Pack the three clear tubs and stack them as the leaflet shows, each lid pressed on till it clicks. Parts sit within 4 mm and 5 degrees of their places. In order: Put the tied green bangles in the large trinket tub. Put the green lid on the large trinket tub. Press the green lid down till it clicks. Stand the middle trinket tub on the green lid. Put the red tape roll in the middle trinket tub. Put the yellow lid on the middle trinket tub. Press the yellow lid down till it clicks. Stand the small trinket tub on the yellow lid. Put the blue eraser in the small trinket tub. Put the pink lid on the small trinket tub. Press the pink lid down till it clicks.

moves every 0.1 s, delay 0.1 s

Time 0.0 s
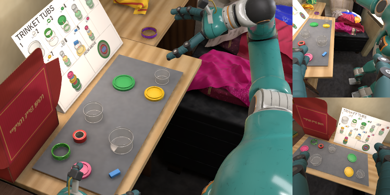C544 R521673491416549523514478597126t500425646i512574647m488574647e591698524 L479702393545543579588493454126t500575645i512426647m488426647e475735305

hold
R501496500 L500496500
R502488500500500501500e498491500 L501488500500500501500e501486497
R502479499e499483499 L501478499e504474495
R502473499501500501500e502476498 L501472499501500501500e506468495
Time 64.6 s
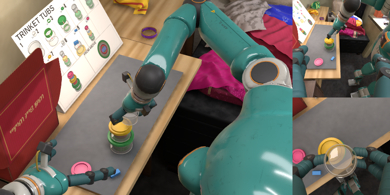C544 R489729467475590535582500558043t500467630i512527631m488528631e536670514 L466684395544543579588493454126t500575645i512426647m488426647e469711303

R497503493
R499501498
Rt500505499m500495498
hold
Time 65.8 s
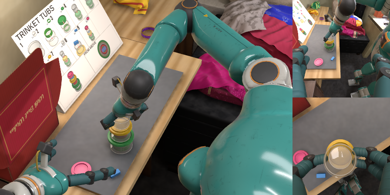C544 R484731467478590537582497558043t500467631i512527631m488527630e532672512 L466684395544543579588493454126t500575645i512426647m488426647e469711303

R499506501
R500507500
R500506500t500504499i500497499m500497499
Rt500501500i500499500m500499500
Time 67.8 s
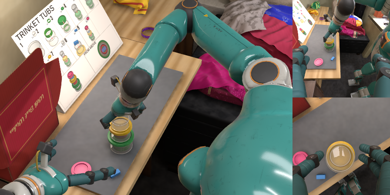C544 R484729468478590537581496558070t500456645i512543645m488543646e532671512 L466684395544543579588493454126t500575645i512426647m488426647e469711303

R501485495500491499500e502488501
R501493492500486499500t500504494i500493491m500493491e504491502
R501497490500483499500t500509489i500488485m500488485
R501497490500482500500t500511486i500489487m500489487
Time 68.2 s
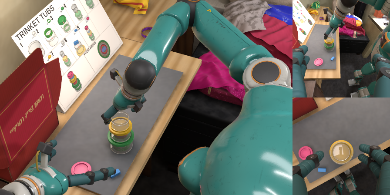C544 R484723465475591534574496567067t500457644i512541644m488541644e533667512 L466684395544543579588493454126t500575645i512426647m488426647e469711303

R502499490499483499500t500509490i500490493m500490493
R502498489499483499500t500506495i500490498m500490498
R502498489499482499500t500503498i500494499m500494499
R502498489499482499500t500503500i500495500m500494500
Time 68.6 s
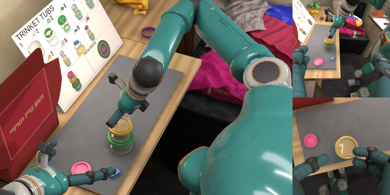C544 R484721460468591525553496584040t500470630i512527631m488526631e535666513 L466684395544543579588493454126t500575645i512426647m488426647e469711303

R502497490499483499500t500506500i500496500m500497500
R501498490499483499500t500504500i500500499m500500499
R501498490499483499500t500504499i500499499m500499499
R501498490499483500500t500504500i500499500m500499500
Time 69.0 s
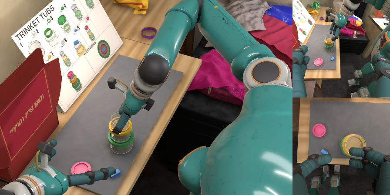C544 R485721455464592515529496596030t500475630i512522630m488522631e538665515 L466684395544543579588493454126t500575645i512426647m488426647e469711303

R501499490500483500500t500500499m500498500
R501500490500482499500t500501500m500499500
R501501491499482499500m500499500e507497503
R501502492499483499500
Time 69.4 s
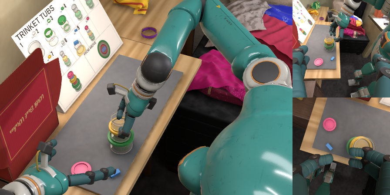C544 R485720451462592504503496600027t500477629i512521630m488520630e540665516 L466684395544543579588493454126t500575645i512426647m488426647e469711303

R501503492499483499500t500501500i500499500m500499500
R501504493499483499500m500501500
R501505494499483499500m500501500
R500506494499483500500
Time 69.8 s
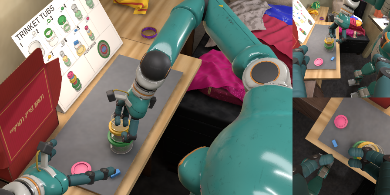C544 R486721447464593493477498597025t500478629i512520630m488520630e543665517 L466684395544543579588493454126t500575645i512426647m488426647e469711303

R500507494499482500500
R500508495499483499500i500501500
R500508496500486499500
R500507497500490499500
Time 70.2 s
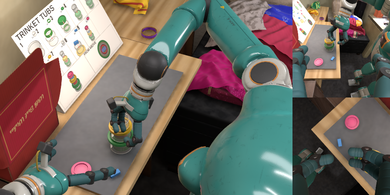C544 R486724444468593483452500588026t500478629i512520630m488521630e545667518 L466684395544543579588493454126t500575645i512426647m488426647e469711303

R500503499500495500500
hold
hold
hold
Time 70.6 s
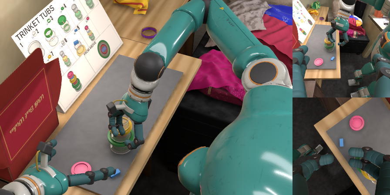C544 R486726444470593480444500583026t500478629i512521630m488521630e545668518 L466684395544543579588493454126t500575645i512426647m488426647e469711303

R499506499501500498500
R497514497502499496500e487504495
R494524496505500493500
R491531495507500491500
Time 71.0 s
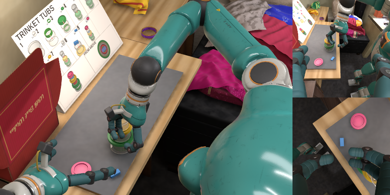C544 R486730443474595482443500582026t500478629i512521630m488521630e542669517 L466684395544543579588493454126t500575645i512426647m488426647e469711303

R491535494507500489500
R491536495507500489500
R491536495507500489500
R492535494507500490500
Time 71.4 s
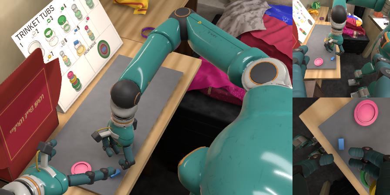C544 R482746441490599493443500582026t500478629i512521630m488521630e528677509 L466684395544543579588493454126t500575645i512426647m488426647e469711303

R494528495505500493500
R496521498503500496500
R498516500
R500512499
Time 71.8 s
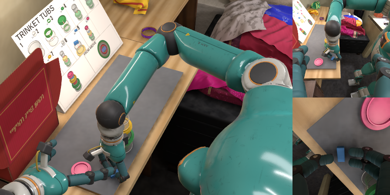C544 R480758440500600499443501582026t500478629i512521630m488521630e520684502 L466684395544543579588493454126t500575645i512426647m488426647e469711303

R500507500
R500502500500500500500
Rm500500501
Rt500504501i500496501m500497501
Rt500505501m500496501
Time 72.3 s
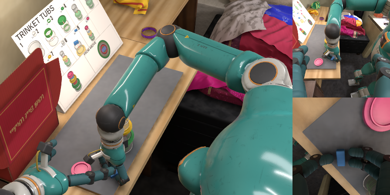C544 R480760440500600500443500582025t500478629i512521630m488520630e520686501 L466684395544543579588493454126t500575645i512426647m488426647e469711303

Rt500505500i500495500m500495500
Rt500504500i500495500m500495500
Ri500495500m500495500
Rt500503500i500495500m500495500
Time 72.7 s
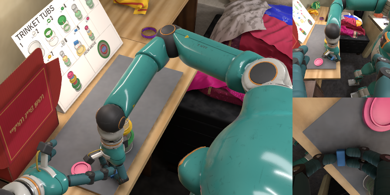C544 R480760439500600500443500582015t500483630i512515631m488516630e520686501 L466684395544543579588493454126t500575645i512426647m488426647e469711303

Rt500503500i500495500m500495500
Rt500499499i500499499m500500499
Rt500501498i500499499m500499499
Rt500504497i500497498m500498498
Rm500497499
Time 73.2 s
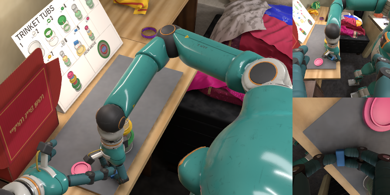C544 R480760439500600500443500582012t500484629i512513630m488513630e520686501 L466684395544543579588493454126t500575645i512426647m488426647e469711303

Rt500505498i500496499m500496499
hold
Ri500496498
Ri500495498
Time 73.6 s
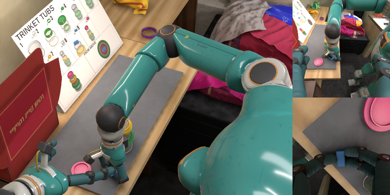C544 R480760440500600500443500582011t500485629i512513630m488513630e520686501 L466684395544543579588493454126t500575645i512426647m488426647e469711303

R500500500m500496498
R500495500
R500487500500501500500
R500475500
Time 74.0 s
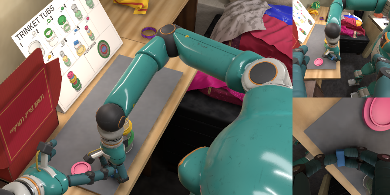C544 R480758439500600499443501582010t500485629i512512630m488513630e520686502 L466684395544543579588493454126t500575645i512426647m488426647e469711303

R500466500500502500500
R500461500500503500500
R501460501e500475502
R501460503501502500500e501474502
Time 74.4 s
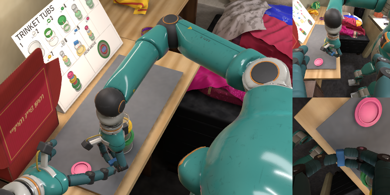C544 R480743440500600499446500584010t500485629i512512630m488513630e520678503 L466684395544543579588493454126t500575645i512426647m488426647e469711303

R502461506500503499500e505477504
R505465517500504499500
R508470528500504500500
R512479539500504500500
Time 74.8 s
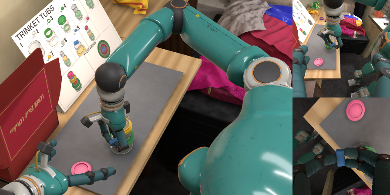C544 R482727445500600500451500587010t500485629i512512630m488513630e523668505 L466684395544543579588493454126t500575645i512426647m488426647e469711303

R514487546500503500500
R514496545500503500500
R512501539500503499500
R508505527500502499500
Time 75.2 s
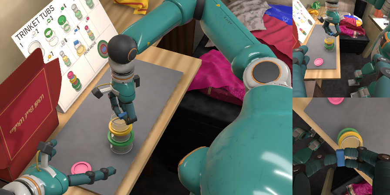C544 R488722464500600499455500589010t500485629i512512630m488513630e540663515 L466684395544543579588493454126t500575645i512426647m488426647e469711303

R504507516501502500500
R501505507
hold
hold
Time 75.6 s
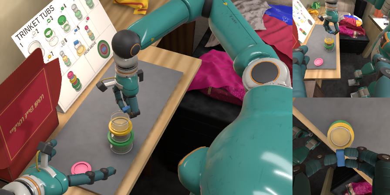C544 R489724470500600500457500590010t500485629i512512630m488513630e547663518 L466684395544543579588493454126t500575645i512426647m488426647e469711303

hold
R494501497
R489503494
R487504493
R487504494e488501495
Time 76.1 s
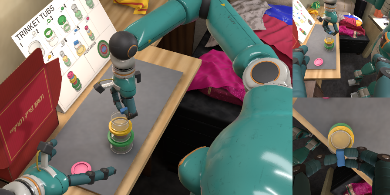C544 R487725469500600500457500590010t500485629i512512630m488513630e544664517 L466684395544543579588493454126t500575645i512426647m488426647e469711303

R492504497
R497504499
R500505500
R500504500t500503499i500497498
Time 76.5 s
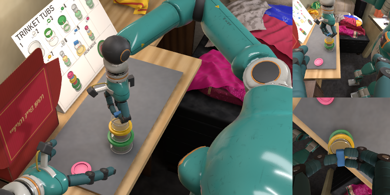C544 R483727467500600500457500590010t500485629i512512630m488513630e540665515 L466684395544543579588493454126t500575645i512426647m488426647e469711303

Rt500501500i500499500m500499500
Rt500499500i500501500m500501500
Rt500498500i500502500m500502500
Rt500498500i500503500m500503500
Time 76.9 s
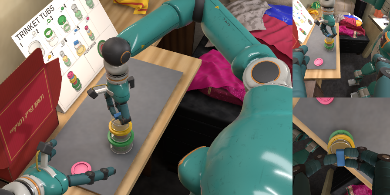C544 R483728467500600500457500590011t500484629i512512631m488513630e540666516 L466684395544543579588493454126t500575645i512426647m488426647e469711303

hold
Ri500501500
Ri500502500m500501500
hold
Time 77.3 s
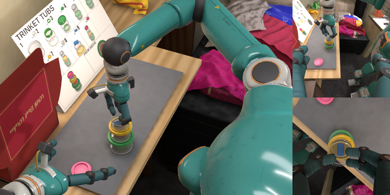C544 R483728467500600500457500590016t500482629i512515631m488516630e540666516 L466684395544543579588493454126t500575645i512426647m488426647e469711303

hold
hold
R500495500
R501490500
R502486500
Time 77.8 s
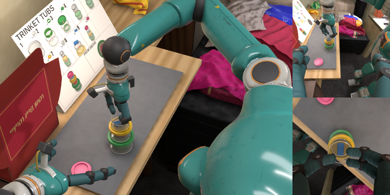C544 R483727467500600500457500590018t500482629i512517631m488516630e540665515 L466684395544543579588493454126t500575645i512426647m488426647e469711303

R503484501499500501500
R505486502497500506500
R507490503494500511500
R509493504493500514500
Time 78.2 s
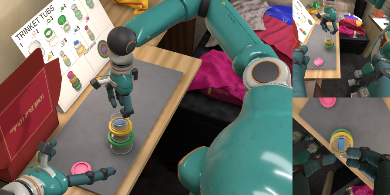C544 R485720467494600497457500590018t500482629i512517631m488516630e544662517 L466684395544543579588493454126t500575645i512426647m488426647e469711303

R509493504493500515500
R509494503494500513500
R507496502495500510500
R504498501497500506500
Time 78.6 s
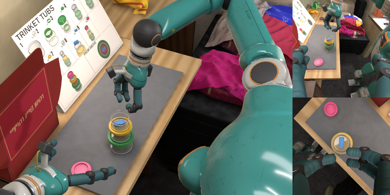C544 R488718469474596488457500590018t500482629i512517631m488516630e561659521 L466684395544543579588493454126t500575645i512426647m488426647e469711303

hold
hold
hold
Rt500506504i500495503m500498505
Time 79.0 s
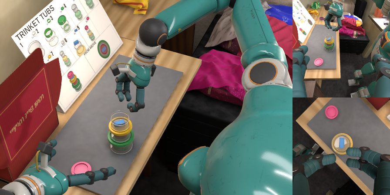C544 R489717469470594486457500590018t500482629i512517631m488516630e566658521 L466684395544543579588493454126t500575645i512426647m488426647e469711303

Rt500524509i500495516m500497516
Rt500540508i500498522m500494522
Rt500549496i500494518m500495518
Rt500536492m500493508
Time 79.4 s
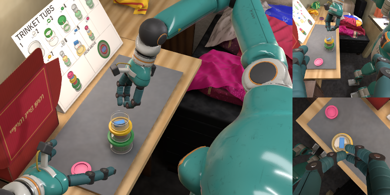C544 R489717469470595486457500590000t500509641i512517651m488516651e566658521 L466684395544543579588493454126t500575645i512426647m488426647e469711303

Rt500524489i500491502
Rt500518488i500489499m500486498
Rt500514491m500488499
R499500499t500512491i500488499
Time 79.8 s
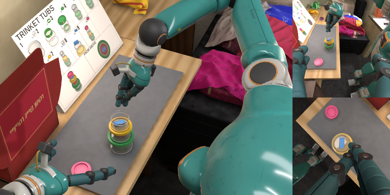C544 R489717469470595486457500590000t500522643i512523657m488523657e566658521 L466684395544543579588493454126t500575645i512426647m488426647e469711303

R498500496503501497500
R497500492507503493500t500513490i500489499m500490499
R495501488509505490500t500514489m500492499
R494501486511505488500t500516487i500488499m500494499
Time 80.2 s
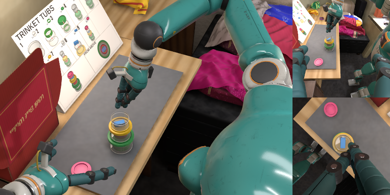C544 R488717467475596491459498591000t500519644i512523658m488523658e560659521 L466684395544543579588493454126t500575645i512426647m488426647e469711303

R494500485512505488500
R494501486512505489500t500515487i500489499m500492499
R496505491508504493500t500515487i500491499m500490499
R498509496504502497500t500516486i500490499
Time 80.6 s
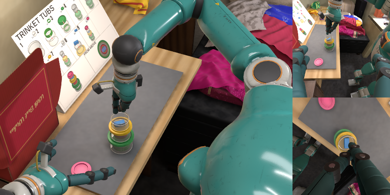C544 R485718461493599511465488593000t500520643i512523658m488523658e538661514 L466684395544543579588493454126t500575645i512426647m488426647e469711303

R500512499t500520483i500489499m500491499
R500513500t500518484i500490499m500493499e498503500
R500513499t500520482m500495500e499503500
R500513499500500500500t500519482m500493499
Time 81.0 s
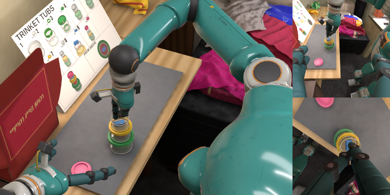C544 R485723460495599513466486593000t500520643i512523658m488523658e534663512 L466684395544543579588493454126t500575645i512426647m488426647e469711303

R500511500t500519482i500490499
R500511500t500517483
R501506501t500515485i500491499m500492499
R502501501t500515485m500491499
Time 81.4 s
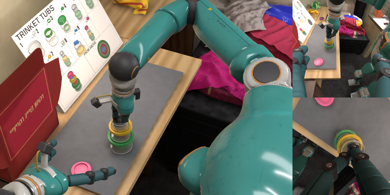C544 R485728460495599513466486593000t500520642i512523658m488523658e533665512 L466684395544543579588493454126t500575645i512426647m488426647e469711303

R502496501t500515485
R501490501m500492499
R500484500t500516484m500494499
R500481500t500515484
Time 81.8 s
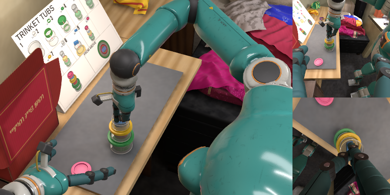C544 R486725461495599513466486593000t500518642i512522658m488521657e534665513 L466684395544543579588493454126t500575645i512426647m488426647e469711303

R500481502499500500500t500516484i500493499m500494499
R501483504498500502500m500493499
R504489508494499507500t500516485
R506494511490499511500t500519483
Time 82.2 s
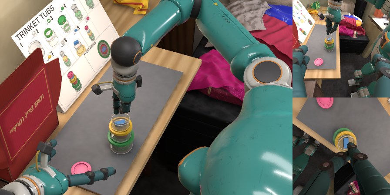C544 R486717462492599510466488593000t500517641i512521657m488520657e536661513 L466684395544543579588493454126t500575645i512426647m488426647e469711303

R508498514489499512500
R507499514489499512500
R506499512490499510500t500517485
R504498509492499508500t500520481
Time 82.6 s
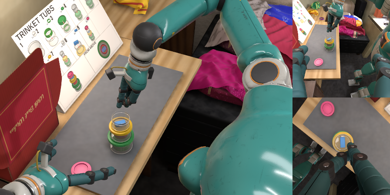C544 R489716467475597494466497594000t500518641i512521657m488521657e557659520 L466684395544543579588493454126t500575645i512426647m488426647e469711303

R502499505t500518484
R501500502499500502500t500516485
Rt500516484
Rt500516485
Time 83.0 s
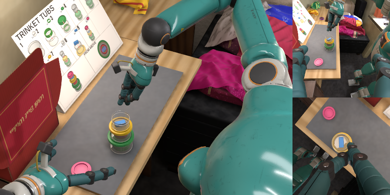C544 R490716469469594489466500594000t500518641i512521658m488521657e567658521 L466684395544543579588493454126t500575645i512426647m488426647e469711303

Rt500515486i500497500m500499500
Rt500505494i500506501m500507501
Rt500477506i500527499m500526499
Rt500442510i500544493m500541494
Rt500411503i500548489m500540492
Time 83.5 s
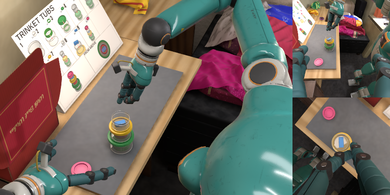C544 R490716469469594489466500594010t500508643i512534658m488535658e567658521 L466684395544543579588493454126t500575645i512426647m488426647e469711303

Rt500430497i500537489m500534490
Rt500457492i500520493m500519493
Ri500511495
hold
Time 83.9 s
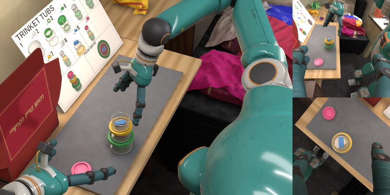C544 R490716469469594489466500594126t500426645i512571650m488573648e567658521 L466684395544543579588493454126t500575645i512426647m488426647e469711303

Rt500499500m500501500
hold
R498501498t500510502i500497498m500493500
R494503495t500515501i500492498m500487500
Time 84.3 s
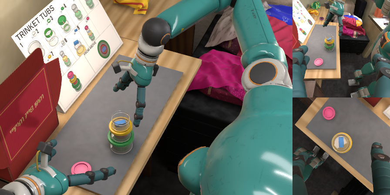C544 R490716469469594489466500594126t500424644i512571650m488575648e567658521 L466684395544543579588493454126t500575645i512426647m488426647e469711303

R490504491499501500500t500513500i500492497
R487505487499501501500t500509500m500493498
R485506486500501502500t500506500i500494498m500492499e478506497
R485507485t500506500i500491499m500491499
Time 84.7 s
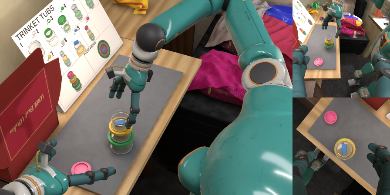C544 R485718464468594488467500594104t500440645i512562647m488561647e561660521 L466684395544543579588493454126t500575645i512426647m488426647e469711303

R484506485499501501500t500505500i500490499m500489499
R484507485499502502500t500506500i500489500m500489500
R484506486t500506500i500488497m500488496
R485506486500501502500t500507500i500488493m500487491
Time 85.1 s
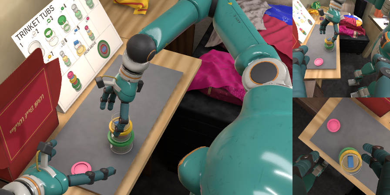C544 R478721458466593489469500595085t500447645i512549647m488548646e550664519 L466684395544543579588493454126t500575645i512426647m488426647e469711303

R485507486499501502500t500507499i500487487m500487485
R485509486t500508496i500488487m500489488
R486511487500502501500t500508493i500489491m500490493
R487513488500502502500t500509490i500490496m500490498
